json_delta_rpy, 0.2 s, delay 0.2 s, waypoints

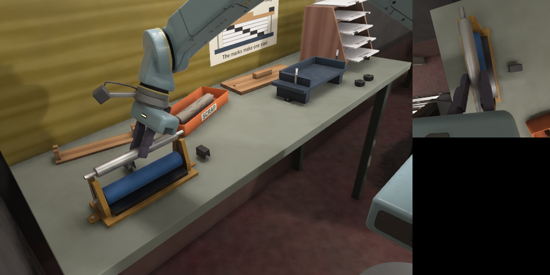R 538 479 103, 0 51 -86, 100 0 1, 20. Camera 65 682 410, 67 -54 -52, -66 -75 -7

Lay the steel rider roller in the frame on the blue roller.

{"arm": {"position": {"x": 0.0, "y": 0.0, "z": -28.0}, "rotation": {"roll": -0.8, "pitch": 0.4, "yaw": -0.2}, "grip": 0.00}}
